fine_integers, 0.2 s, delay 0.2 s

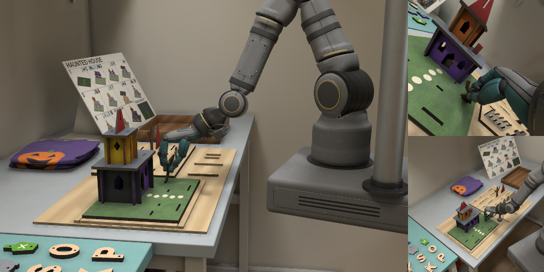R 436 140 58, 23 18 -96, 91 31 28, 0, tips 13 32 105, 18 44 106, 4 44 106. Base. Camera -150 1154 415, 42 -87 -23, -90 -43 -1
43581,14014,5780,17379,24706,4326,0,1306,3186,10480,1840,4434,10589,359,4387,10644,0,0,0

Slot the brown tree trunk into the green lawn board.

43675,14042,5629,17381,24710,4323,0,1370,4095,10203,1765,3874,10390,378,3919,10415,14,-21,0
